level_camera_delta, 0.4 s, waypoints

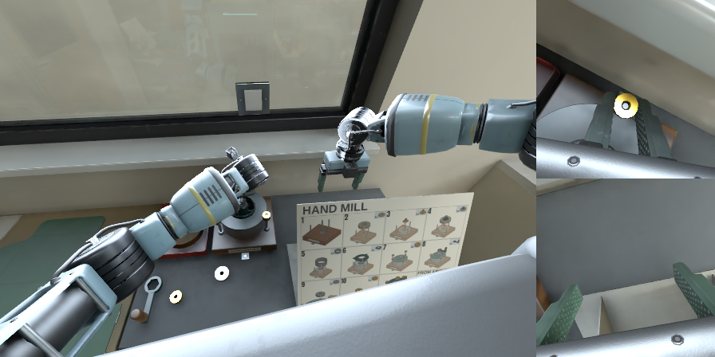R 214 473 440, 1 100 -1, 100 -1 10, 98. L -88 515 482, -22 80 56, 93 0 37, 23. Base. Head -12 45. Camera 1436, 0 71 71, 100 0 0

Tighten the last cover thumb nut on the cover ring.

R500500500500500500500 L496500502501576500490 B499500500 E501500
